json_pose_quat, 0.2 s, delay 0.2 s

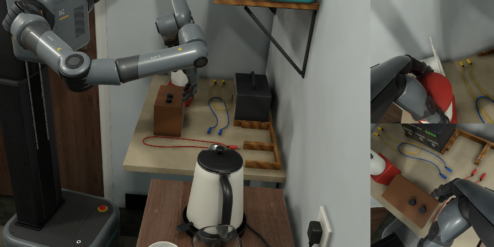R 536 -72 221, -75 18 -64, 65 39 -65, 96, tips 17 -13 122, 29 106 123, 6 107 124, -18 107 121. L 484 237 186, 34 15 -93, 41 -91 0, 85, tips 17 0 125, 29 -104 124, 6 -98 125, -17 -96 121. Base. Camera 929 -1371 798, -23 85 -48, 96 28 5
{"right": {"position": [0.536, -0.072, 0.221], "rotation": [0.392, -0.527, -0.737, 0.161], "gripper": 0.096, "thumb": [0.017, -0.013, 0.122], "index": [0.029, 0.106, 0.123], "middle": [0.006, 0.107, 0.124], "ring": [-0.018, 0.107, 0.121]}, "left": {"position": [0.484, 0.237, 0.186], "rotation": [0.040, -0.959, -0.206, -0.188], "gripper": 0.085, "thumb": [0.017, 0.000, 0.125], "index": [0.029, -0.104, 0.124], "middle": [0.006, -0.098, 0.125], "ring": [-0.017, -0.096, 0.121]}, "base": [0.000, 0.000, 0.000]}

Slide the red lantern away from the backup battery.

{"right": {"rotation": [0.392, -0.527, -0.736, 0.161], "index": [0.029, 0.106, 0.124], "ring": [-0.018, 0.107, 0.122]}, "left": {"position": [0.485, 0.238, 0.184], "rotation": [0.039, -0.960, -0.207, -0.186], "gripper": 0.070, "thumb": [0.021, -0.036, 0.125], "index": [0.027, -0.082, 0.129], "middle": [0.006, -0.082, 0.124]}}
